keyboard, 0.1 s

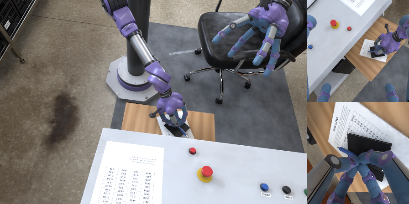R 204 954 410, 43 80 -42, 8 42 90, 0, tips 0 -9 178, 17 -1 179, 0 11 179, -13 1 179. L 355 532 486, -46 67 -59, -89 -30 35, 195, tips 0 110 179, 110 0 179, 0 -110 179, -110 0 179. Camera 999, 7 87 48, 100 -8 0

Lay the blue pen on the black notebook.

R> ring -1 1 0
